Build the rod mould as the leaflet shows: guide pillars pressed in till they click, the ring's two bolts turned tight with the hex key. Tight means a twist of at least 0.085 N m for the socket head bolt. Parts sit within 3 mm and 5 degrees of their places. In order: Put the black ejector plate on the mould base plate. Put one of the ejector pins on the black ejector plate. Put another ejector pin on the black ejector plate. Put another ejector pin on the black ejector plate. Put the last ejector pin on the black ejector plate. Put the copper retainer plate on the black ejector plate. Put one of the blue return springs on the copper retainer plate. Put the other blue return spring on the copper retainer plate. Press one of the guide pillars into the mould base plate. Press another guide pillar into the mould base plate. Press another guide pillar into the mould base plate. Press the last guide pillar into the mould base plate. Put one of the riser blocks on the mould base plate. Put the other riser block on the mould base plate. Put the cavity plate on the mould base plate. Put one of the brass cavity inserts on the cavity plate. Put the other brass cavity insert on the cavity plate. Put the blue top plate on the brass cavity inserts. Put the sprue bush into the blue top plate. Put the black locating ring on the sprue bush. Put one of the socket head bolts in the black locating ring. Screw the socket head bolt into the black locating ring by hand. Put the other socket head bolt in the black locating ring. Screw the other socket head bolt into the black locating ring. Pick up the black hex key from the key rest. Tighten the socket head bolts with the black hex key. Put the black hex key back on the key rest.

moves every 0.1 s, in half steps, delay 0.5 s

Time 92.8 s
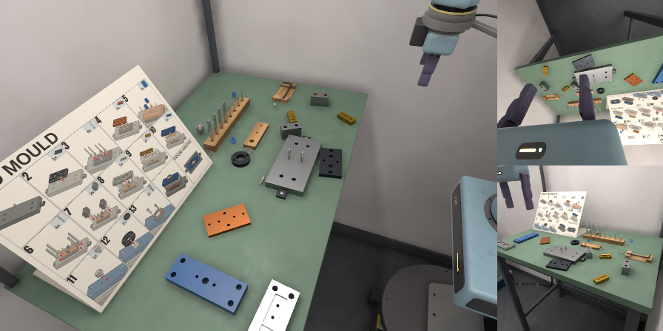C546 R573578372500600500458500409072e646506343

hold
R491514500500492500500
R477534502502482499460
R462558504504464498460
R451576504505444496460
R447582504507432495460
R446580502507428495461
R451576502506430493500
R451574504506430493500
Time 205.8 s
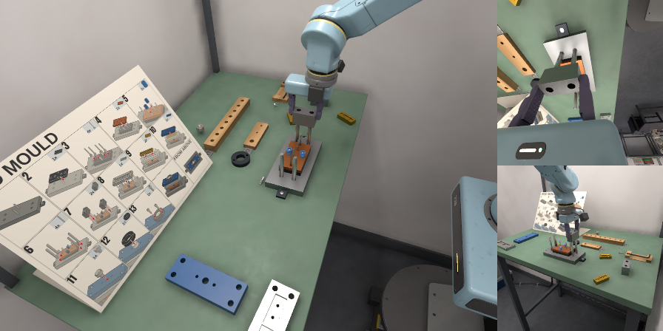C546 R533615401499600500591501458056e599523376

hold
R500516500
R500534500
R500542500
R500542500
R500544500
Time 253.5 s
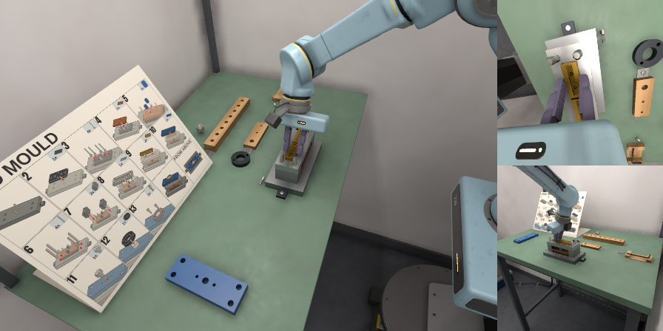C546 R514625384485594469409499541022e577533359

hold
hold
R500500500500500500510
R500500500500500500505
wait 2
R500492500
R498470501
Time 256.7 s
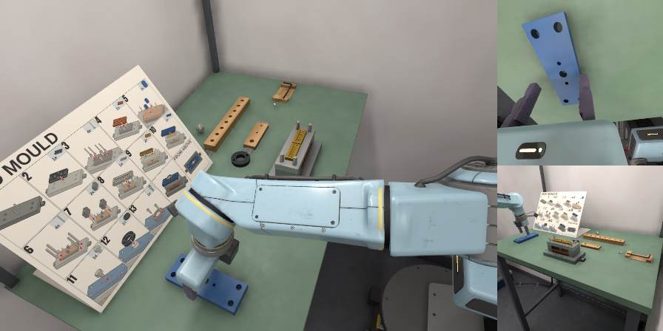C546 R472635319484598508546500589065e559573298

R498518501
R496536500
R494538501
R496526502
R498512501
R499504498
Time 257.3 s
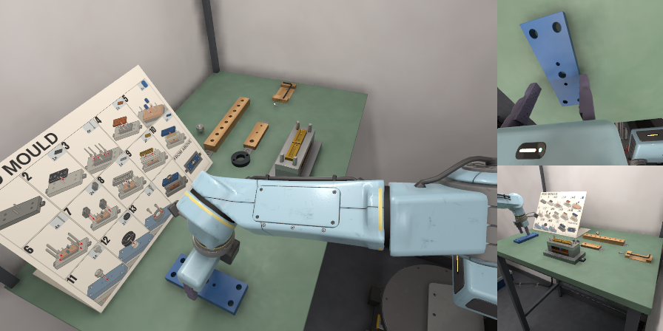C546 R472635319484598508546501589065e559573298

R499500498
R499500498500500500460
R500500500500500500460
R500500500500500500460
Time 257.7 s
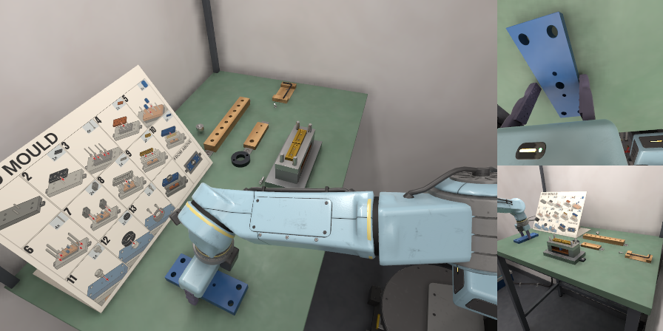C546 R471642319484598508546501589065e557577298

R500500500500500500460
R500500500500500500490
R500500500500500500490
R500500500500500500490
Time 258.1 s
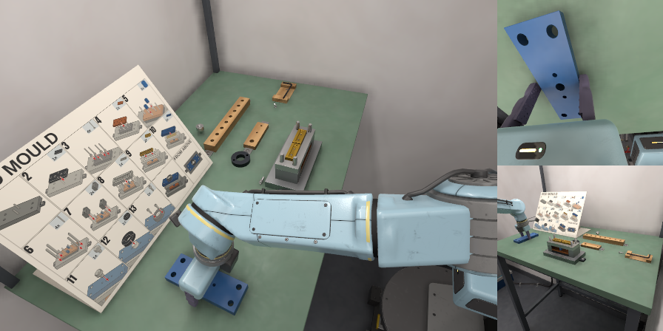C546 R471643319484598508546501589063e557577298

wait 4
R500474500500496500500
R501444502500492500500
R504406509501478502500
R511382519499464503500
R522384536498456501500
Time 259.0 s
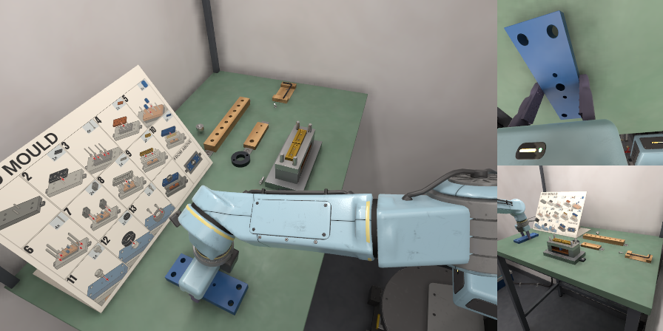C546 R471643319484598508546501589056e557577298

R532398554498452501500
R540428570498450501500
R548454584498448501500
R551476587498448501500
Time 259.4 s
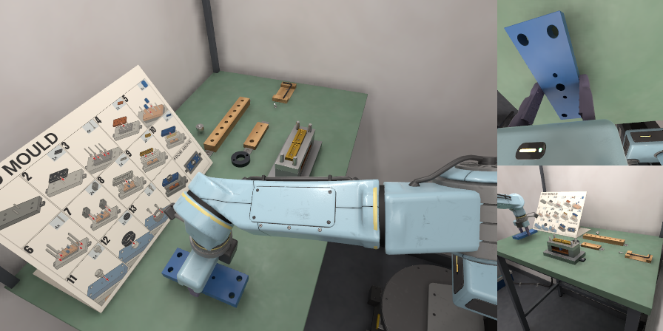C546 R471633320484598508538499593056e559571300

R551488587498450501500
R551492587497448499500
R552492589497448499500
R554492588497448499500
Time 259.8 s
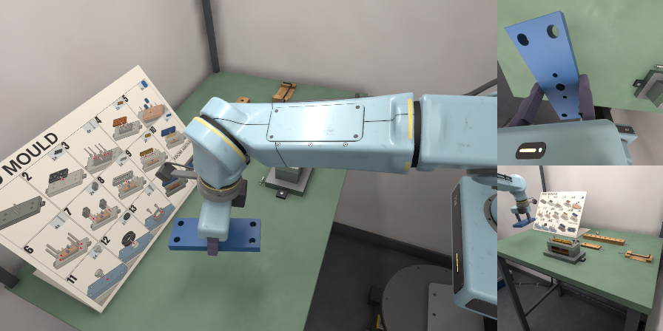C546 R477613331482598502502499600056e565553308

R554492588497450499500
R554494592497450499500
R556494598497450499500
R559498599499452498500
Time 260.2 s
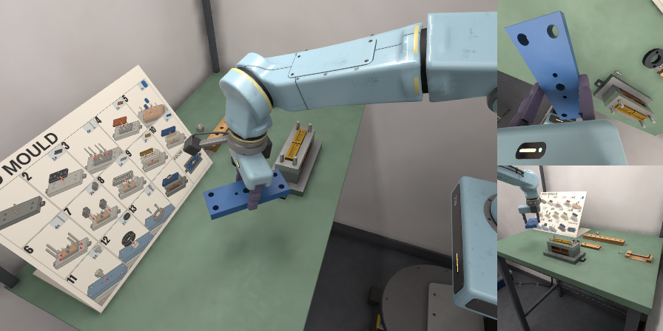C546 R489611350483598495463498593056e570541322

R557504595500456500500
R545518572499470498500
R529526546499482498500
R513522520499490498500
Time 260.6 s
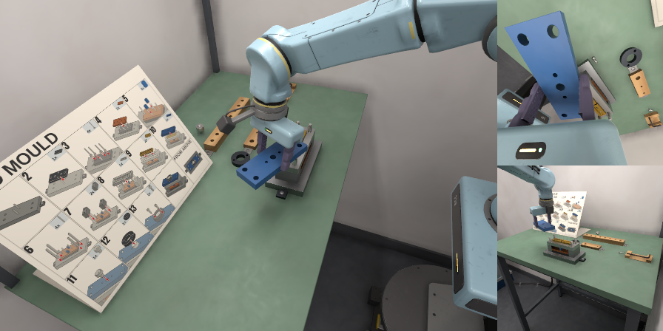C546 R500611370487598489429499571056e574534338

R505508507
R502498499
hold
hold
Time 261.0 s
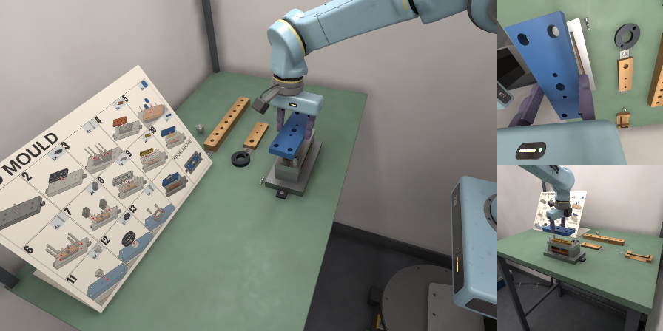C546 R512614390491599486411498545056e577532352

hold
R500494500498500496500
hold
hold
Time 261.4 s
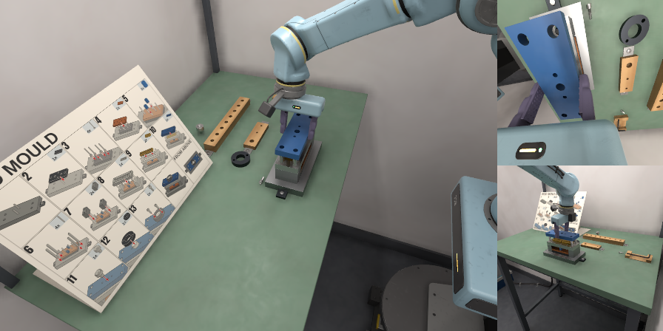C546 R514618392492599485409498541056e576533354

hold
hold
hold
R502496499
R504498498
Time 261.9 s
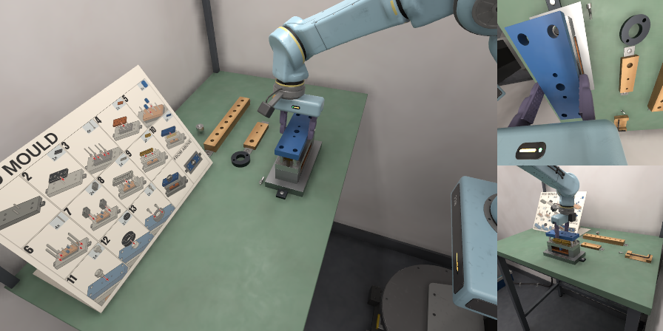C546 R513618392493599485409499541056e575533354

R504502498
R502502499
R500504500
R502504499
R503504501
R503504501
R502506499
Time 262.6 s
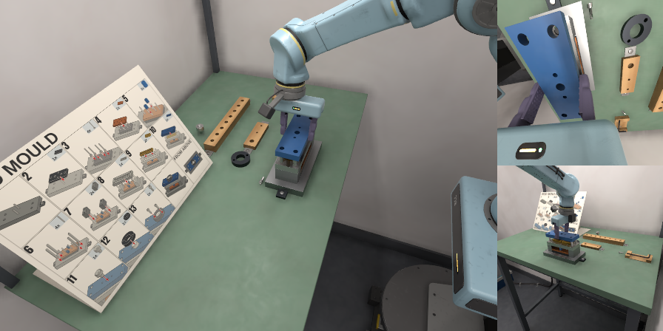C546 R514619392493599485409499541056e575533354

R502506499
R500502500
hold
hold
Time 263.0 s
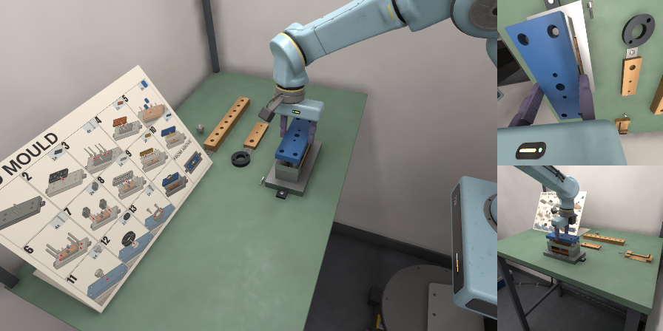C546 R513621392492599485409499541056e574534355

hold
R500494500499500498500
hold
hold
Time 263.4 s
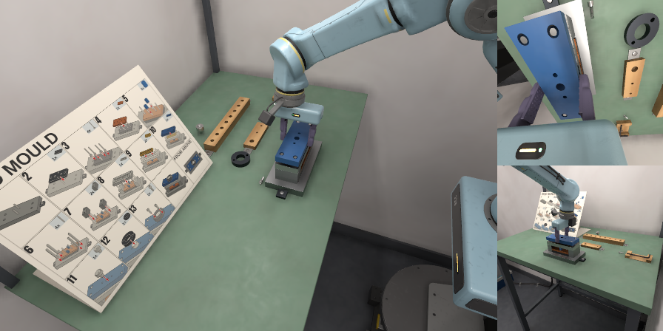C546 R514623392493599485409500541056e574535355

hold
R500500500500500500510
R500500500500500500505
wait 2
R502492499
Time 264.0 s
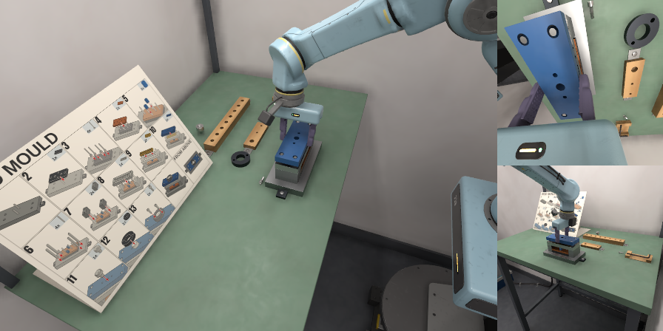C546 R513623392493599485409500541056e573535355

R500472500501500502500
R490460511500506504472
R461460537500520509500
R434470559500534515500
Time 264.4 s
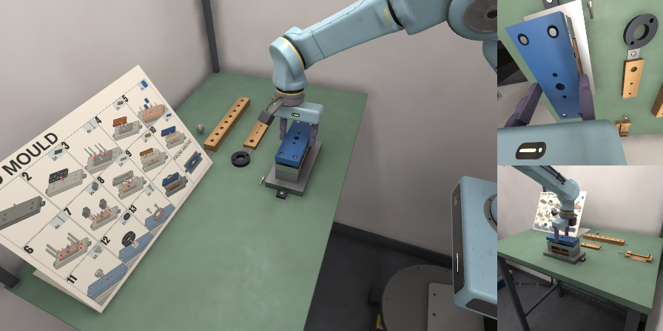C546 R513623392493599485409500541061e573535355

R421484570499544522500
R417492576497550528500
R416498576492554532500
R417500574489556533500
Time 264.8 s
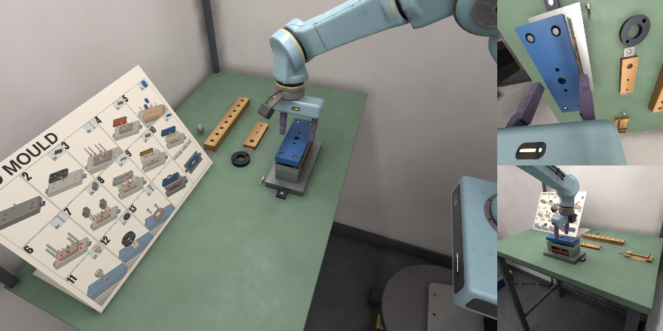C546 R513618393491598485410498543055e575533355

R418502571486554532500
R416510568482552534500
R416526563479550536500
R417540554477548536500
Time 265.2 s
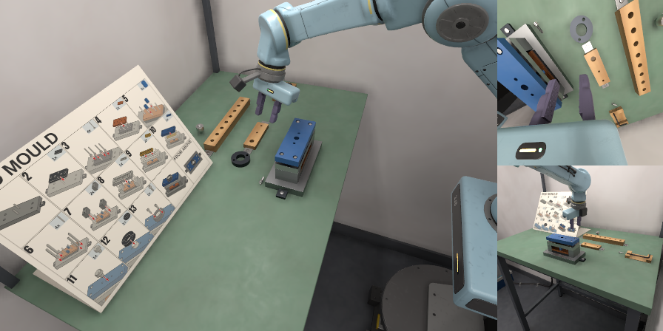C546 R497613407472596490428487568033e569541361

R420556542478540534500
R431562528480532529500
R450558515485522520500
R467544506490512513500
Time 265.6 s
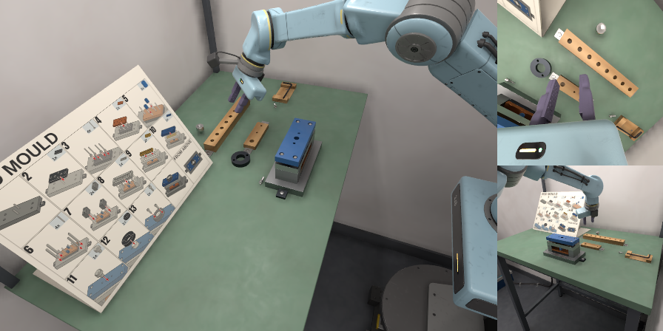C546 R478614423447585496466483592033e563552370

R481526502496506506500
R492512501
hold
hold
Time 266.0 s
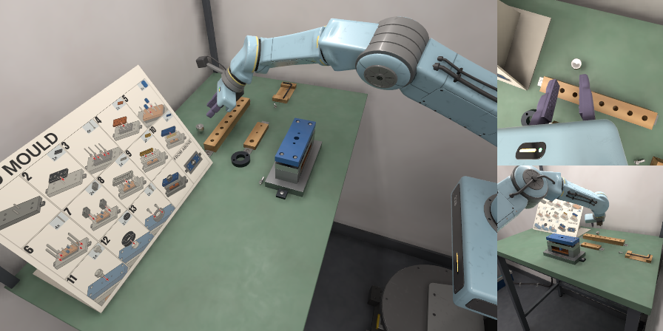C546 R461625432429570502498495600033e557568379

hold
hold
hold
R492516497
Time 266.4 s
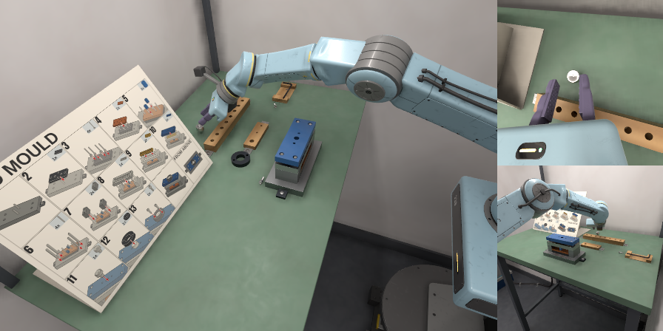C546 R456631433425566503504500600033e555575381

R483532496
R481534497
R487524499
R493514499
hold
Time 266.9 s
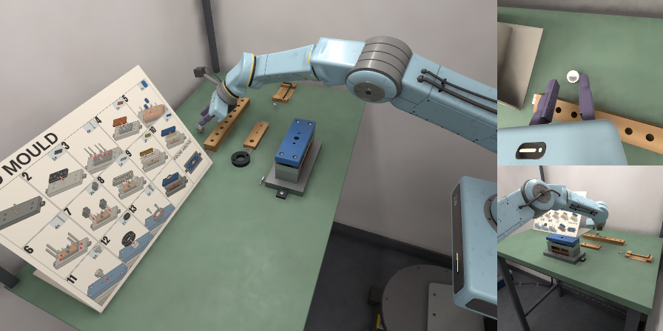C546 R456631433425566503504500600033e555575381

R499500498
R500500500500500500467
R500500500
hold
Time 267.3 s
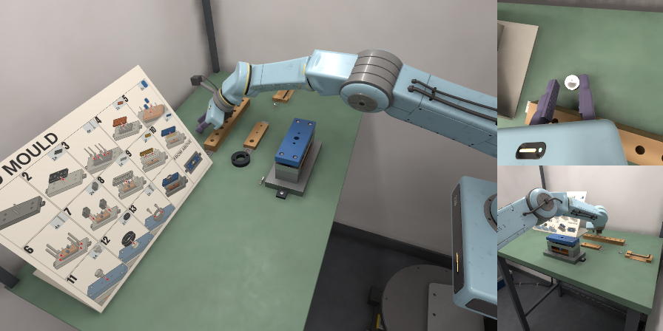C546 R453637433425566503504500600033e553582382

hold
hold
hold
hold
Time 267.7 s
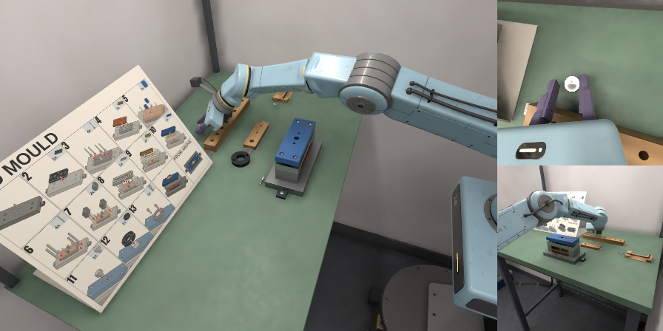C546 R452638432425566503504500600033e552583382

hold
R503478497500498500500
R512454493500496500500
R540440476501488497500
R567444458500480496500
R582452449499476494500e541392473
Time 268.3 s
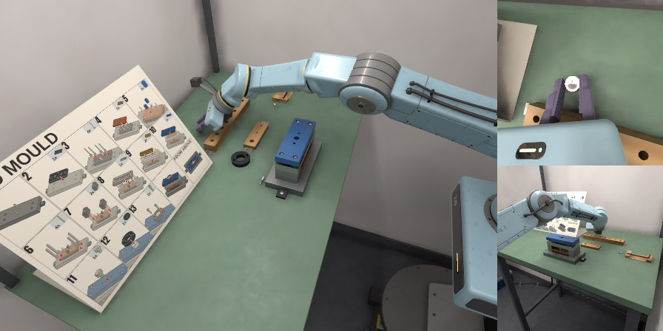C546 R452638432425566503504500600022e552583382

R589462443499472494500
R590468441500470496500
R592470442498468496500
R592470442498466496500
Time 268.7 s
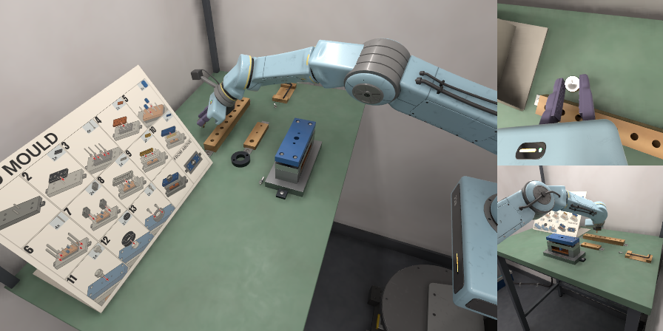C546 R457630430425567500500499600022e555573380

R592470440497468499500
R593470439498468501500
R592470442498468501500
R592474442496472502500
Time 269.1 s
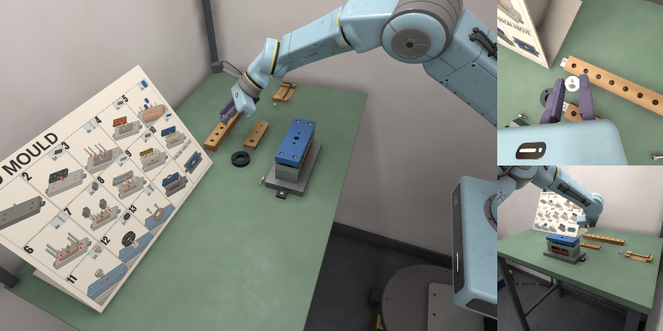C546 R475621418429569486480499598022e566550375

R590480445497476503500
R571496458497482503500
R550512469498486501500
R526516484
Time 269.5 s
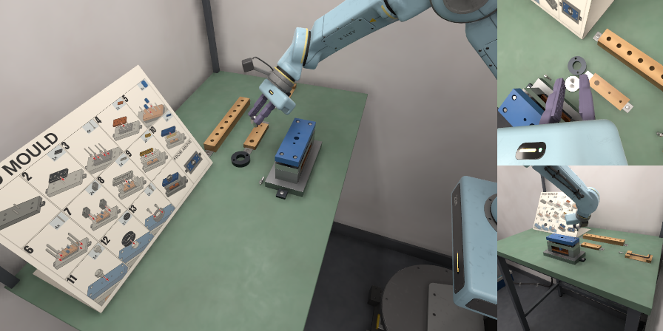C546 R496615405434569469457499590022e579535374

R508512494
R500506500
hold
hold
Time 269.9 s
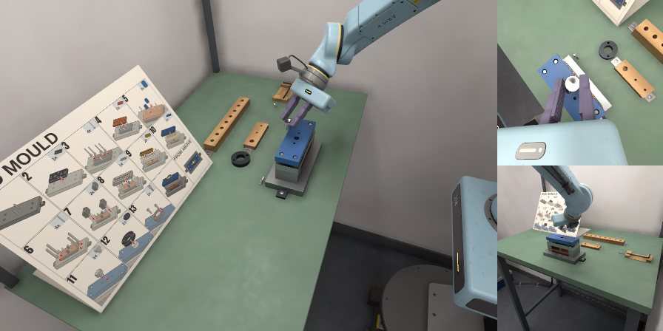C546 R514611393439567457442499581022e591525372

hold
hold
R500500500
hold
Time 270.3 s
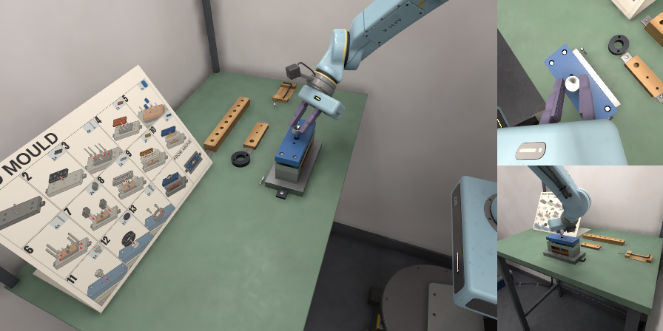C546 R517613391441567455439500579022e592525372

hold
R500502500498500501500
R500506500
R500508500
R500508500
R500510500
R500510500
R500510500
R500510500
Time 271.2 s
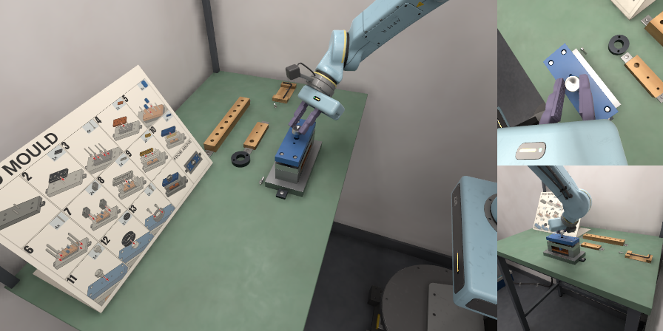C546 R517614391441566454439500579022e592526373

R500512500
R500510500
R500508500
hold
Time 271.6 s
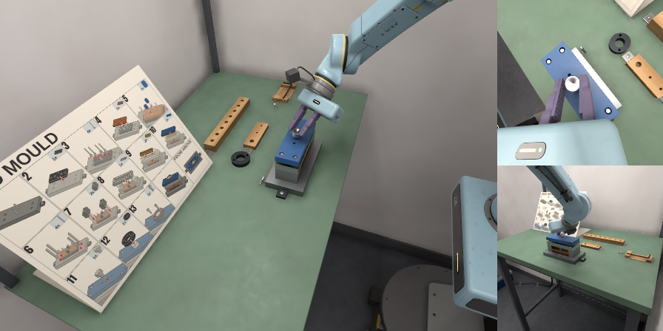C546 R517616391441566454439500579022e591526374

hold
R500500500
hold
hold
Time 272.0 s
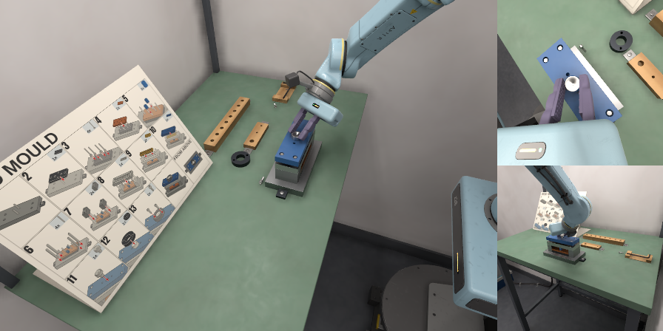C546 R517618391441566454439500579022e590527375

hold
R500500500500500500510
R500500500500500500506
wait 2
R498492501
R496468502
R480456504509492500532
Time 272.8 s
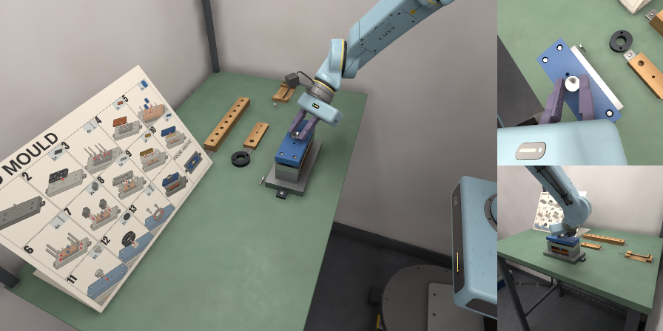C546 R517618391441566454439500579023e590527375

R442464508527474497500
R411482511542460492500
R407496512546452491500
R415502511544448491500
